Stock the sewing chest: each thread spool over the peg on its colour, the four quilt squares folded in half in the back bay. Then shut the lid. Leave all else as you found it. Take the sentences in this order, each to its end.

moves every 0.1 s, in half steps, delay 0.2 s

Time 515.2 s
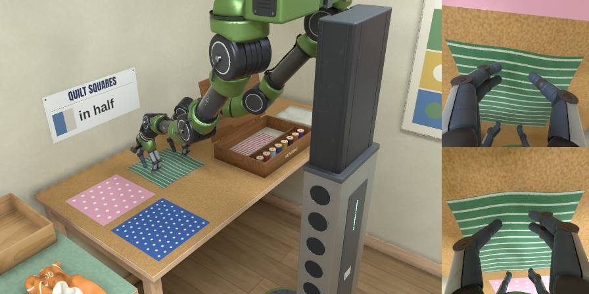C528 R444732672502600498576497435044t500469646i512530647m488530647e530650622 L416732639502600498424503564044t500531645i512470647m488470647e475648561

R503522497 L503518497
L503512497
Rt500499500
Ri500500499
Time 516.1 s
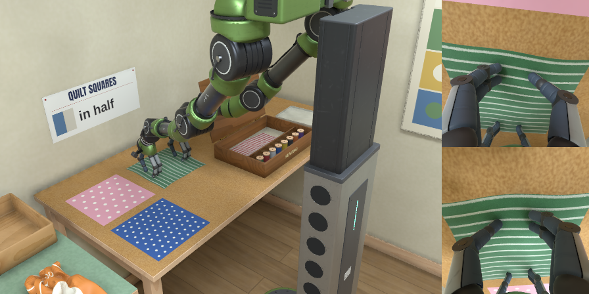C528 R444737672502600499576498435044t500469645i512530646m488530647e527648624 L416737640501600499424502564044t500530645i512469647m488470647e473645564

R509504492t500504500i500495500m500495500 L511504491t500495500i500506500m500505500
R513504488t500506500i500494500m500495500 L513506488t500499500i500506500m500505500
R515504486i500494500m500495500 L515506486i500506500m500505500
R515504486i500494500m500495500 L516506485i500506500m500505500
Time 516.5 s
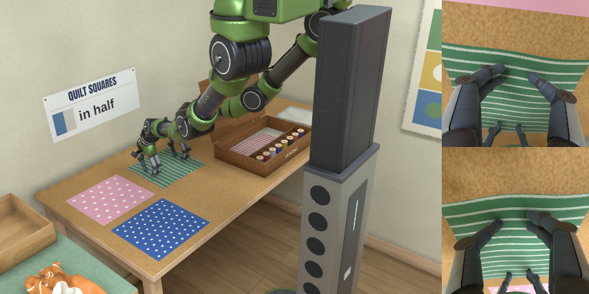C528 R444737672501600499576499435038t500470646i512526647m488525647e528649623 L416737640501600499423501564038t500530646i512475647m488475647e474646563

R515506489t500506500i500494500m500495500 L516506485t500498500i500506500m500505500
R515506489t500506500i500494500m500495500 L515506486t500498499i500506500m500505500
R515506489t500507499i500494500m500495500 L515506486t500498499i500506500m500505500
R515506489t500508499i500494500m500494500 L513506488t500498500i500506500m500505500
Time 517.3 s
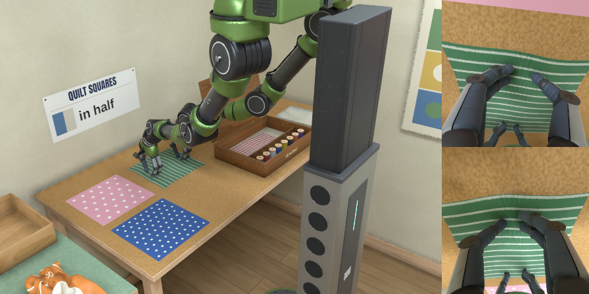C528 R446737670501600499576499435018t500477646i512513647m488513647e532652621 L418737638501600499424501564032t500536646i512489647m488486647e477650560

Rt500508499i500494500m500494500 L512506489t500499500i500506500m500506500
R511506491t500508499i500494500m500495500 Lt500499500i500506500m500506500
Rt500507499i500494500m500495500 L508506491t500500499i500506499m500506499
Rt500507499i500495499m500494499 Lm500506499
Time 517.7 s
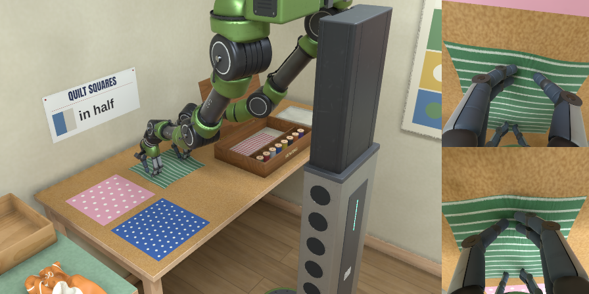C528 R447737669501600499576499435008t500481646i512506647m488506647e533653620 L419737637501600499424501564029t500540646i512495647m488492647e478651558

Rt500507499 Li500502499m500501500
Rt500507499m500497500 Lt500486498i500510495m500508496
Rt500506499i500499500 Lt500474494i500517490m500516491
Rt500506499 Lt500466489i500523486m500521487
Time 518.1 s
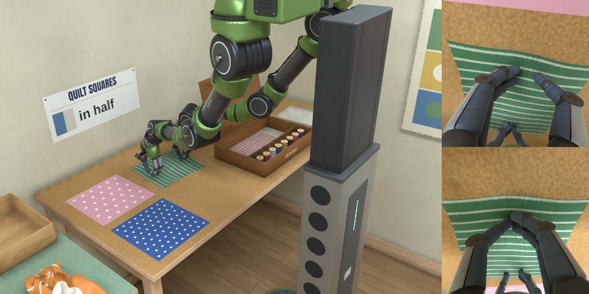C528 R448737668501600499576498435000t500487646i512501646m488500646e534654620 L420737636501600499424502564024t500540645i512499646m488497646e478652558

Rt500506500 Lt500473490i500516490m500518490
Li500509495m500511495
Rt500507500 Lt500485494
Rt500508499 Lt500505506i500487508m500488508
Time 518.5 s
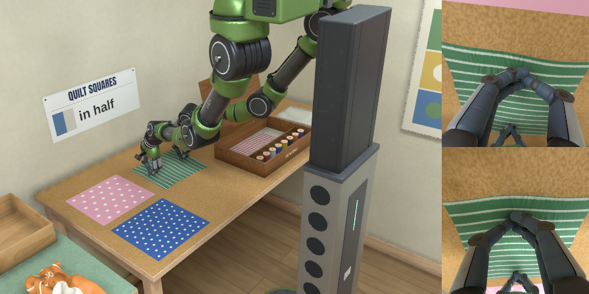C528 R447737669501600499576498435000t500490646i512501647m488500647e534654620 L420738636502600498424503564000t500517640i512513639m488512639e478652558

Rt500505498 Lt500505505
Rt500516492i500490495m500490495 Lt500503504i500489506
Rt500526484i500481489m500482489 Lt500500502
Rt500532479i500476485m500476485 Lt500498501
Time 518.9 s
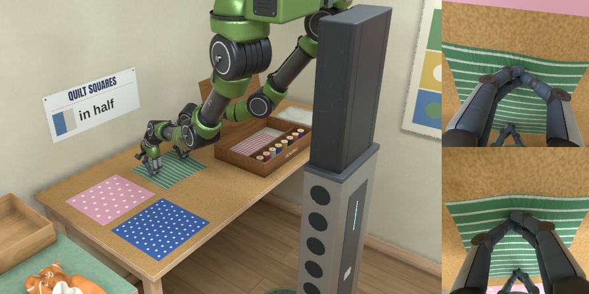C528 R448737668501600499576498435000t500492647i512501647m488501647e534654620 L420737636502600499424502564000t500518644i512504645m488504645e478652558

Rt500529480 Lt500497501
Lt500497501
Rt500522484m500482488 Lt500496501
Rt500518487i500485490m500485490 Lt500495500
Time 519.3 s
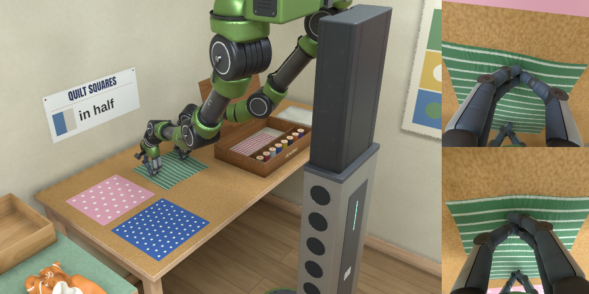C528 R448738668502600498576497435000t500504640i512493643m488493643e534654620 L420737636501600499424502564000t500516645i512501646m488501646e478652558

Ri500485491 Lt500494500m500499500
Lt500493499
Rt500490505i500511504m500512504 Lt500493499
R501496499 L507504495t500493499
R501488499 L507496495500500500500t500493499
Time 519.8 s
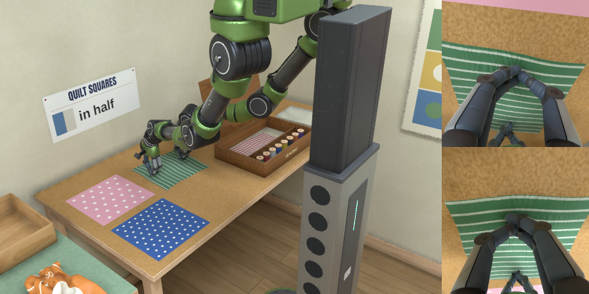C528 R448738668502600498576497435000t500504640i512493643m488492642e534654620 L419737636501600499424502564000t500512646i512500647m488500647e478652558

R503480497501500501500t500496502i500507503m500506503 L508488494t500493499
R504474498503500503500t500497501i500505502 L507478495501500501500t500493499
R503474497t500494502i500507503m500507503 L506474500503500503500i500502499m500502499
R501480499503500503500t500492503i500509504m500509504 L503480500t500485492i500511494m500512494
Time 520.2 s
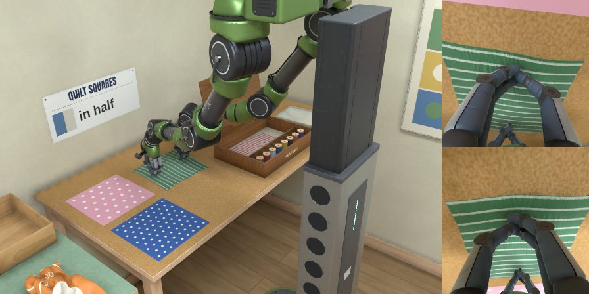C528 R448736668502600499576498435000t500502641i512496643m488496643e534654619 L420736636501600499424502564000t500508647i512499647m488499647e479653557

Lt500475484i500520488m500520488
R501496499 Lt500470479i500525485m500525485
Rt500492503
Ri500510504m500510504
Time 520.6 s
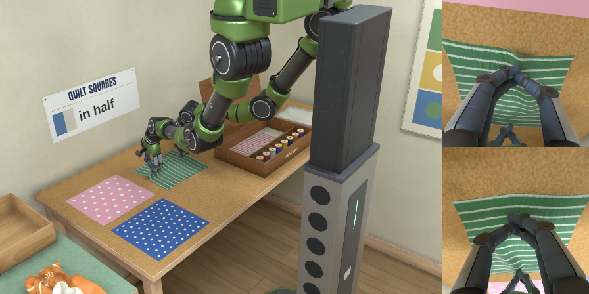C528 R448733668501600500576500435000t500502641i512496643m488496643e536656618 L420734636500600500424500564000t500503644i512500646m488501646e480654555

Lt500478485i500518488m500518489
Rt500490503i500511505m500511505 Lt500483488i500513491m500513491
Rt500475506i500526508m500526508 Lt500502500i500494501m500493501
Rt500452507i500551509m500551509 Lt500539508i500458507m500458507
Rt500439504i500558507m500558507 Lt500555507i500443505m500443505
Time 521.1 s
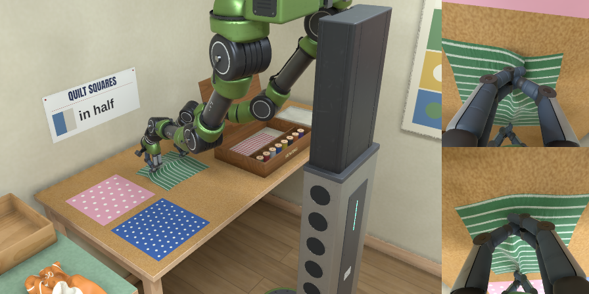C528 R448733668501600500576500435000t500502641i512496643m488496642e536656618 L420734636500600500424500564000t500495640i512508642m488508642e480654555

Rt500454500i500549499m500549499 Lt500560506i500438505m500438505
Rt500475496 Lt500539498m500460498
Rt500491498i500512496 Lt500517497i500482497
Ri500503498m500504498
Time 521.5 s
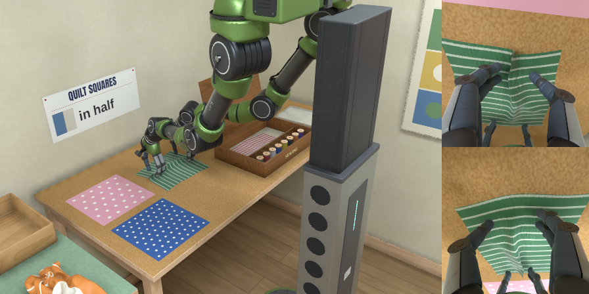C528 R448733668501600500576500435084t500448647i512549651m488549651e536656618 L420734636500600500424500564065t500542648i512460649m488460649e480654555

Rm500500499
Lt500501500
Rt500501500
R501496499t500501501 L501496499
R503496497i500499500
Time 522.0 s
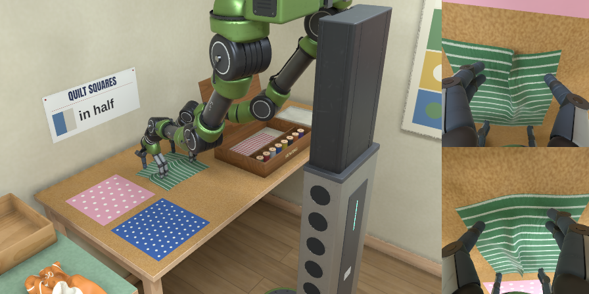C528 R448733668501600500576500435103t500439645i512559647m488559647e536656618 L420734636500600500424500564100t500559645i512442647m488442646e480654555

Ri500499499 L503494500
R504496498t500501500m500499499
R504494498 L503494500
hold
R503496497 L501496499
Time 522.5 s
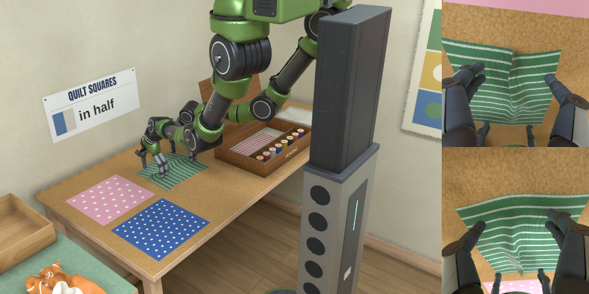C528 R448733668501600500576500435101t500440645i512558647m488559647e537656618 L420733636500600500424500564100t500559645i512442647m488442646e480654555

R503496497 L501496499
R503496497
R503494497 L501494499
hold
R504496496
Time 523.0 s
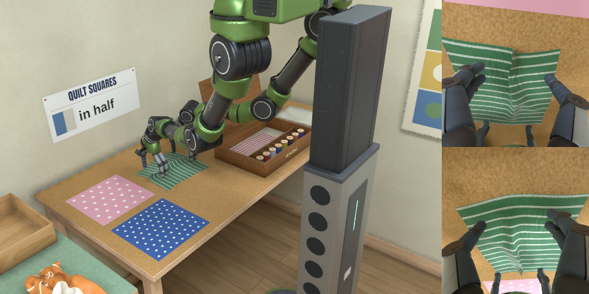C528 R449733668501600500576500435100t500441645i512558646m488558646e537656618 L420733636500600500424500564100t500559645i512442647m488442646e480654555

R504496496 L501496499
L501496499
R504494498 L501494499
hold
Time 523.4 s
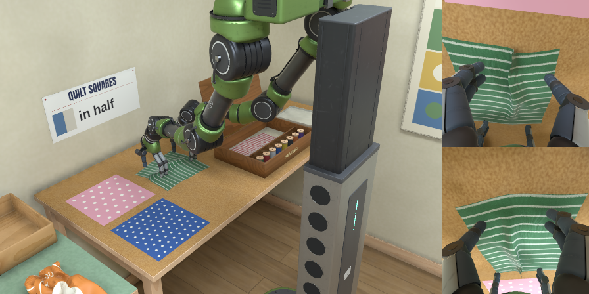C528 R449732667501600500576500435100t500441645i512558646m488558646e538657617 L420732636500600500424500564100t500559645i512442647m488442646e480654555

L501494499
R503496497
R503496497
R503494497 L501496499
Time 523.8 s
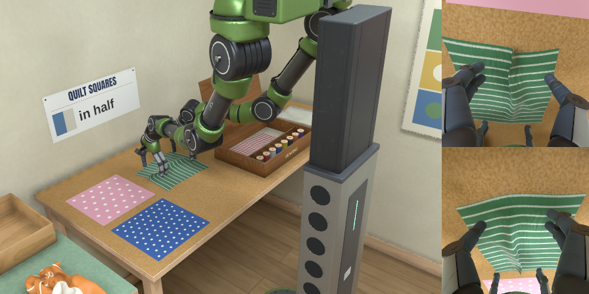C528 R449732667501600500576500435100t500441645i512558646m488558646e538657617 L420732637500600500424500564100t500559645i512442647m488442646e480654555

L501494499
R503494497
hold
R503496497 L503496500
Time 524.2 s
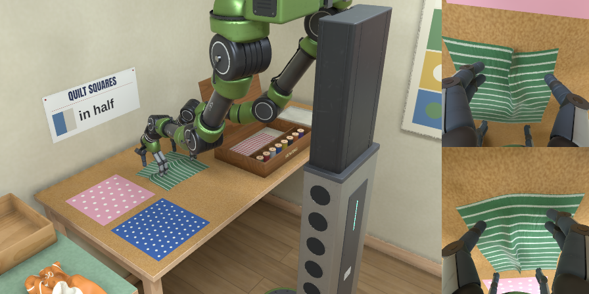C528 R449731667501600500576500435100t500441645i512558646m488558646e538657617 L420731637500600500424500564100t500559645i512442647m488442646e480654555

R503496497 L503496500
R504496498 L503494500
R504496498
R504496498 L501496499
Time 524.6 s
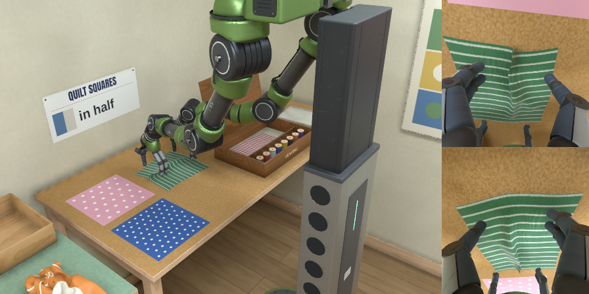C528 R450731667501600500576500435100t500441645i512558646m488558646e539657617 L420731637500600500424500564100t500559645i512442647m488442646e481654555

hold
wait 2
R500502497 L507500493
R501506496 L512500487
R500512494 L519506479
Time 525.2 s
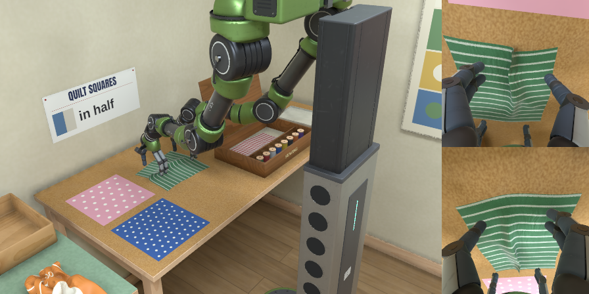C528 R450730667501600500576500435100t500441645i512558646m488558646e539658617 L420730637500600500424500564100t500559645i512442647m488442646e481654555

R501516493 L523510475
R502520494499500499500 L518514476
R501520496 L514518481
R501522499 L509522490
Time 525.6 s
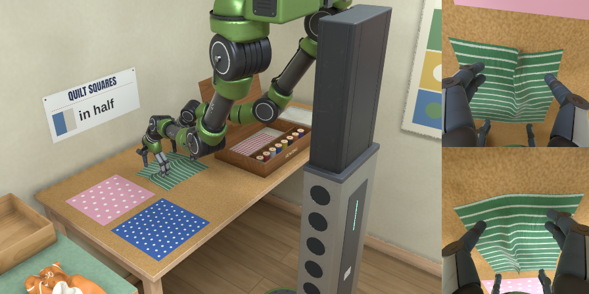C528 R450732666501600500576500435100t500441645i512558646m488558646e539657617 L423731634500600500424500565100t500559645i512442647m488442646e483657552

R501522499 L505526494
R501520499 L503526497
R501514499 L501524499
hold
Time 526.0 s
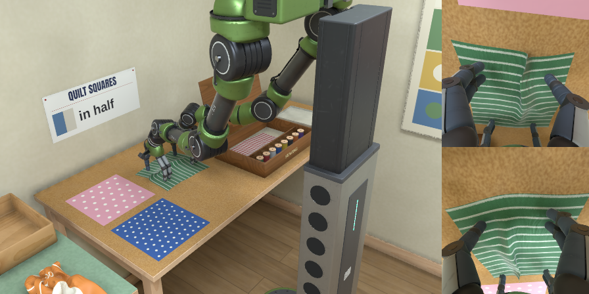C528 R450736666501600499576499435100t500441645i512558646m488558646e537657617 L424735632500600500424500564100t500559645i512442647m488442646e484658550

L501506499500500500500
hold
R501504499500500500500
hold
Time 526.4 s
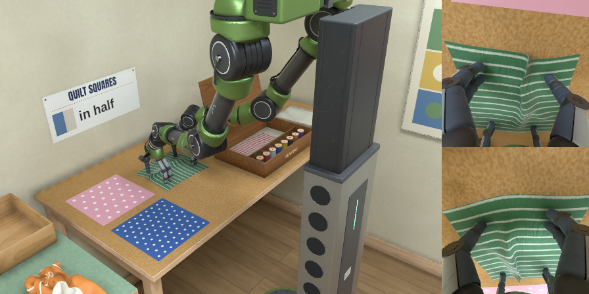C528 R450737666501600500576499435100t500441645i512558646m488558646e537656617 L424737632500600500424500565100t500559645i512441646m488441646e483657551

Lm500501501
Li500501501
R501504499t500509500i500491500m500491500 L501504499t500491500i500510500m500510500
R499504501t500513500i500487500m500487500 L499504501t500488500i500513500m500512500
R496504504t500513500i500487500m500487500 L496504504t500488500m500512500
R496504504t500502501i500498501m500498501 L493504505t500493501i500506501m500506501
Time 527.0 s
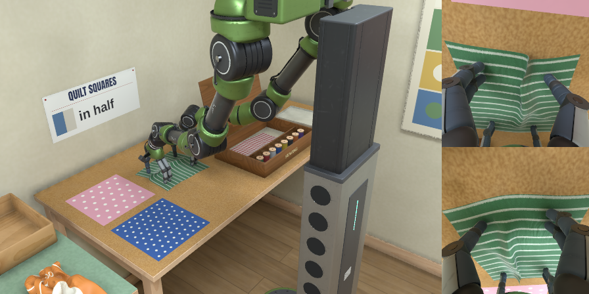C528 R450737666501600500576499435095t500444645i512556646m488556646e537656618 L424737632501600500424501565095t500556645i512444646m488444646e483657552

R496504504t500515500i500488501m500487501 L493504505t500486500i500512501m500512501
R496504504t500528496i500477499m500476499 L495506503t500472496i500523499m500523499
R496506504t500538491i500468496m500467496 L495506503t500463491i500532496m500532496
R495506506t500532490i500469494m500468494 L495506503t500468490i500532494m500532494
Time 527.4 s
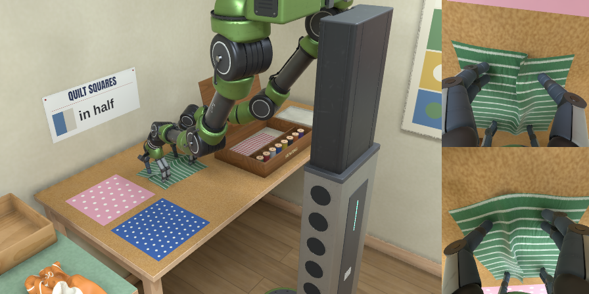C528 R449737667501600500576499435076t500456646i512549647m488549647e535655618 L423737633500600500424500565076t500544646i512451647m488451647e482656553

R493504507t500485503i500505501m500500501 L492504506t500481494i500525495m500526495
R495500506t500471507i500520503m500517503 L493502505t500494500i500514498m500513498
R497500503t500470506i500524503m500523503 L497498503t500502505i500504502m500503502
R504504498t500482502i500520501m500520501 Lt500507506i500498503m500497503
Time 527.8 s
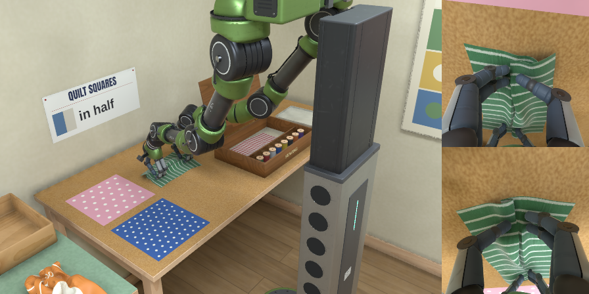C528 R447738668501600499576499435033t500477642i512527645m488527645e534654619 L422738634501600500424501565006t500508637i512485642m488485642e481655554

Rt500487501i500514500m500516500 Lt500507505i500497503m500496503
Rt500491500m500512500
Rt500492500i500504500 Lt500504502i500497502m500497502
R500500500500500500500i500499500m500503500 L500500500t500503502
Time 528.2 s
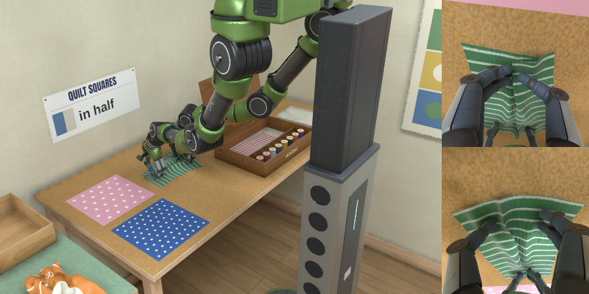C528 R447737668500600500576499435073t500458646i512549647m488547647e533653620 L422738634500600500424500564011t500513642i512485644m488485644e481654555

Ri500497500m500501500
Rt500498500i500495500m500499500 Li500499501m500499501
Ri500494500m500498500 Lt500502501
Rt500501500i500494500m500497500 Lt500501501m500500501
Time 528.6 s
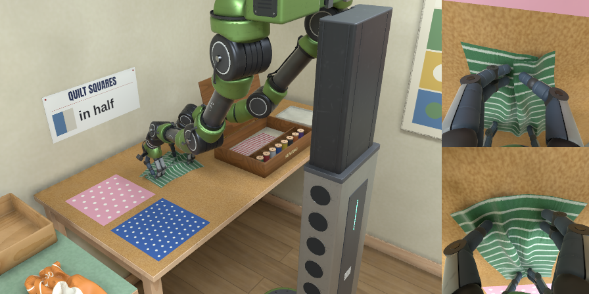C528 R447737668500600500576499435081t500452645i512550647m488549647e533653620 L421737635500600500424500565013t500514644i512484645m488484645e481654555

Rt500502500i500494500m500496500
Rt500503500i500494500m500495500 Lt500502501
Rt500504500m500495500
Rt500504500i500496500m500495500
Rt500504500i500496500m500495500 Li500499501
Rt500501500i500499500m500498500
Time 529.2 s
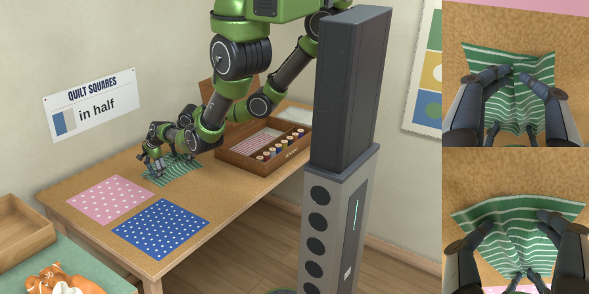C528 R447737668501600500576499435071t500455645i512542646m488544647e533654619 L421737635500600500424500565013t500514644i512484645m488484646e481654555

Rt500490500i500510500m500508500 Lt500508502i500494502m500494502
R501502499t500479500i500522500m500520500 L503506497t500527505i500475504m500476504
R501504499t500473499i500529499m500527499 Lt500545503i500457502m500457502
Rt500484499i500526497m500525497 Lt500546500i500455500m500456500
Rt500494499i500521496m500511498 L502512494t500547495i500457495m500457495
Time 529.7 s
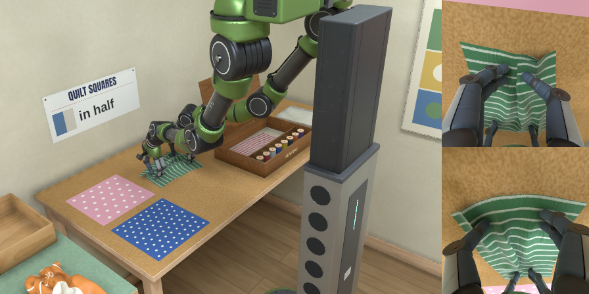C528 R447737668500600500576500435095t500442646i512553647m488555647e533653620 L421737635500600500424500565029t500522646i512476648m488477648e481654555

R500502500i500506498m500498500 Lt500536492i500469493m500468493
Ri500494501m500494501 Lt500517494i500487496m500472492
Rt500501500i500491502m500495501 Lt500498500i500502500m500479493
Rt500503501i500494503m500495502 Lt500490504i500509503m500499500
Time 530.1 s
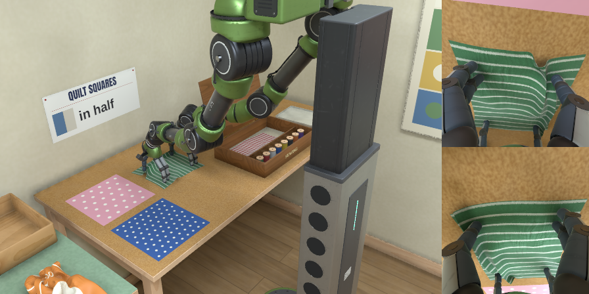C528 R447738668500600500576500435122t500433645i512574644m488569646e533654620 L421738635501600500424501564126t500575643i512428644m488433646e480654555

Rt500511502i500492503m500490502 Lt500480506i500516505m500520506
Rt500516503i500488503m500487503 Lt500473506i500521505m500530508
Rt500512502i500490502m500490502 Lt500476504i500519504m500525505
Rt500507501m500494501 Lt500485502i500515502m500515502
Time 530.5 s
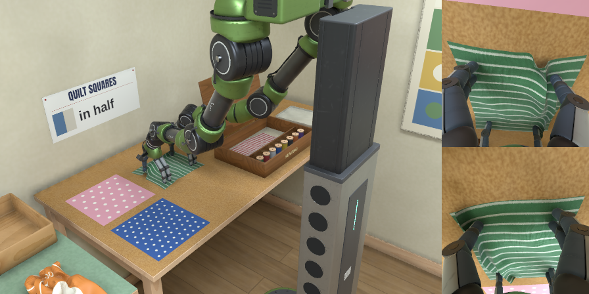C528 R447737668500600500576500435110t500437646i512567647m488563647e533654619 L421737635500600500424500564116t500566646i512434646m488433646e481654555

Rt500502500i500497500m500497500 Lt500495500i500508500m500508500
Rt500500499i500499500m500499500 Lt500499499i500504499m500504499
Rt500499499 Lt500501499m500502500
Rm500500499 Lt500501499m500502500
Ri500499499 Lm500502500
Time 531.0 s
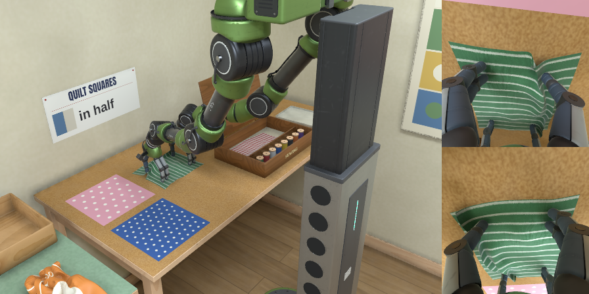C528 R447737668500600500576500435100t500443647i512561648m488559648e533653620 L421737635500600500424500565092t500554647i512444648m488445648e480654555

Rt500498500 Lt500501499i500502500
Rt500499500m500499500
hold
Lm500502500
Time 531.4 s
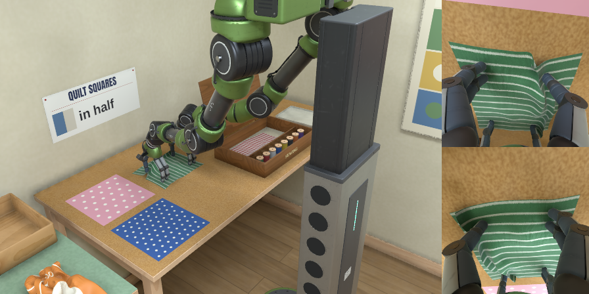C528 R447737668500600500576500435100t500443646i512561647m488559647e533653620 L422737635500600500424500565093t500555646i512444647m488445647e480654555

hold
hold
hold
Lt500501500
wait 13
R503490500 L501494499
R503478500 L501482499
R501464499 L501466499
R503454497t500492499i500504500m500506500 L503454497t500504500i500496500m500495500
R511458488499500499500 L511458488499500499500t500510500i500489500m500488500
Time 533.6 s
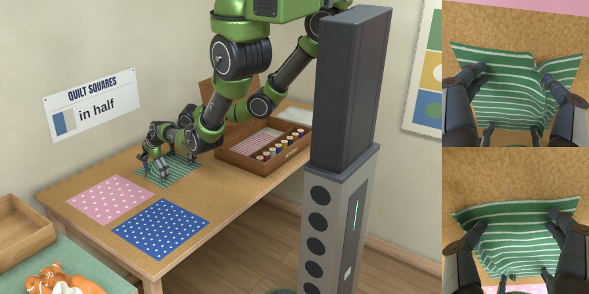C528 R447736668500600500576500435100t500442646i512561647m488558647e534654619 L422737635501600500424501564092t500555646i512445647m488447647e481655555

R519468479496500496500 L519468479496500496500
R531478466494500495500 L531478468494500495500
R539484457494500492500 L540486458494500492500
R549490448494500492500 L548490452494500492500
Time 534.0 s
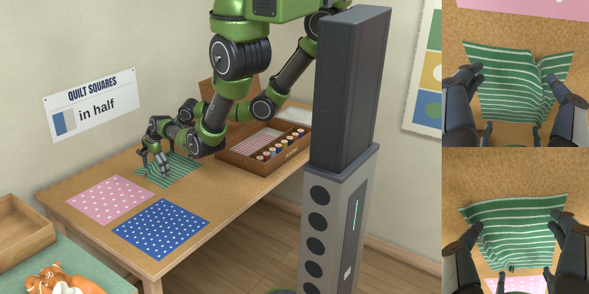C528 R448730667501600499576499435111t500435645i512564647m488564647e537656618 L423731633501600499424501564109t500563646i512437647m488437647e483657552

R553490443494500492500 L554492446494500492500
R555494442494500492500 L555494444494500492500
R555496444494500492500 L554496446494500492500
R555502447494500492500 L554502449493500493500
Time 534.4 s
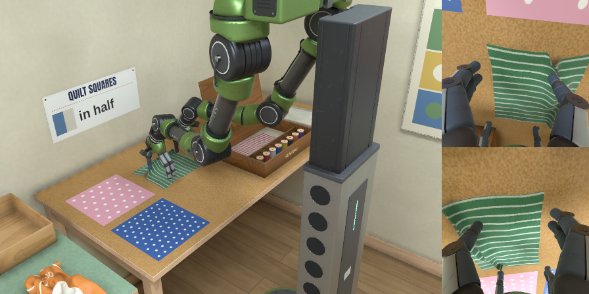C528 R455728660505600496576493435112t500435645i512564647m488564647e543660613 L429729627505600496424507564113t500565646i512435647m488435647e487661545

R558506450493500493500 L557506451493500493500
R560510454493500493500 L555510453493500493500
R557514460493500493500 L551514457494500492500
R544520472495500493500 L539522468495500493500
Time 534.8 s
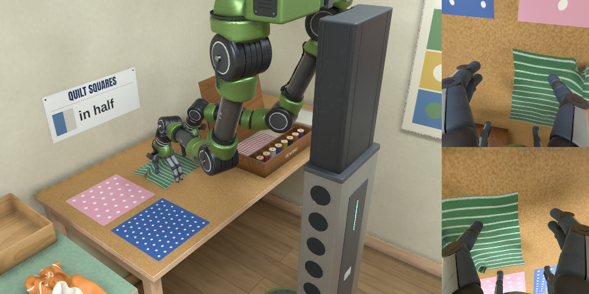C528 R464728651509599493576488436112t500435645i512564647m488564647e551664609 L438729618509599492424512564113t500565646i512435647m488435647e493665538

R530528481497500495500 L526528480
R514532491 L512534489497500497500
R507534495 L504534496
R503526497 L503524497
